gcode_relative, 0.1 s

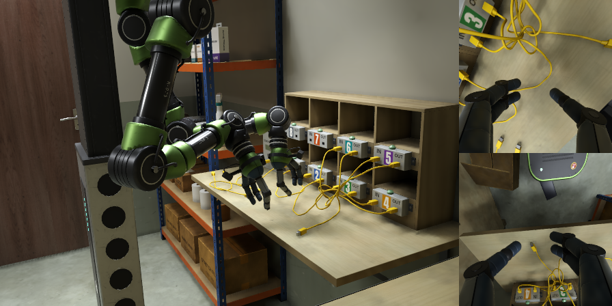R 284 -213 988, 26 0 -96, 0 100 0, 46, tips 0 -31 145, 12 31 147, -12 32 146. L 483 -75 958, 35 -6 -93, -84 -46 -29, 46, tips 0 32 145, 12 -31 147, -12 -31 146. Base. Camera -247 -1193 1402, 40 89 -23, 91 -42 -5

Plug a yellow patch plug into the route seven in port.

T1 G91 G1 X0.0 Y0.0 Z0.0 A0.0 B0.0 C0.0 S45.9
T2 G91 G1 X-6.7 Y-11.7 Z-1.1 A1.0 B5.4 C5.9 S45.7
